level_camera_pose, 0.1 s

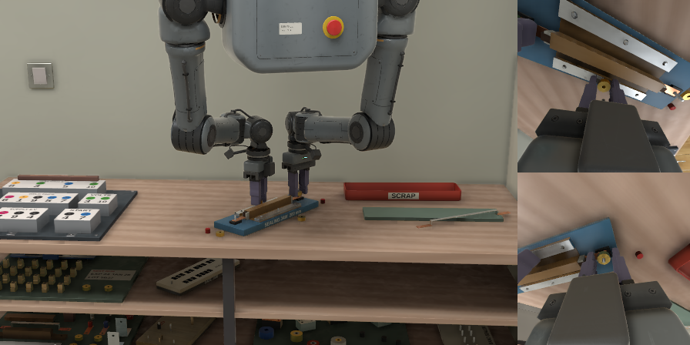R 114 664 2191, 0 100 1, 74 0 67, 31. L -5 665 2109, 0 100 1, -46 1 -89, 26. Base. Camera 713, 0 27 96, 100 1 0
R528666798500600501574500567031 L499666777500600501454501411026 B500500500

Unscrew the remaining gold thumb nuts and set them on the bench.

R528666798500600501597500526031 L499666777500600500419501441026
